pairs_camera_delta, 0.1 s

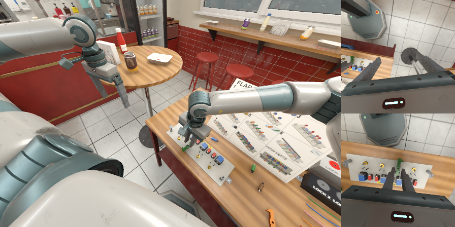R 92 143 562, 0 67 75, -66 -56 50, 23. L -252 -64 517, 0 67 74, -88 -35 32, 128. Base. Camera 573, 0 -67 -75

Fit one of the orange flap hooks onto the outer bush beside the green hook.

R: position x=+0 y=-18 z=-22 rotation rx=-0.1 ry=+0.0 rz=+0.0 | L: position x=+0 y=+0 z=+0 rotation rx=+0.0 ry=+0.0 rz=+0.0 | base forward=+0 left=+0 turn_left=+0.0
